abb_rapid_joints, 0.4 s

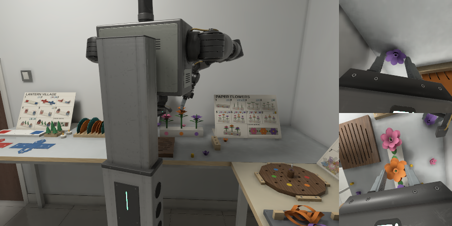R joints 92 15 -109 96 -54 9 66, 493 -31 198, -10 32 -94, 96 27 -1, 49. L joints 75 0 -126 38 -61 7 31, 630 199 26, 6 20 -98, -96 27 0, 53. Torso joints 854. Base. Camera -741 -369 474, 92 32 -24, 32 -95 -1
T_ROB_R: MoveAbsJ [92.2,15.3,-109.3,96.1,-53.8,8.8,66.3], vmax, fine, tool0;
T_ROB_R: g_MoveTo 49.2;
T_ROB_L: MoveAbsJ [74.9,-0.5,-126.5,37.7,-61.1,6.9,31.3], vmax, fine, tool0;
T_ROB_L: g_MoveTo 53.3;
Set_torso [854.3];
Set_base [0.0,0.0,0.0];

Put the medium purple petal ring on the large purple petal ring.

T_ROB_R: MoveAbsJ [90.6,15.0,-109.8,95.2,-53.1,7.8,65.3], vmax, fine, tool0;
T_ROB_R: g_MoveTo 47.1;
T_ROB_L: MoveAbsJ [74.8,-0.6,-126.6,37.3,-61.0,7.1,31.2], vmax, fine, tool0;
T_ROB_L: g_MoveTo 47.4;
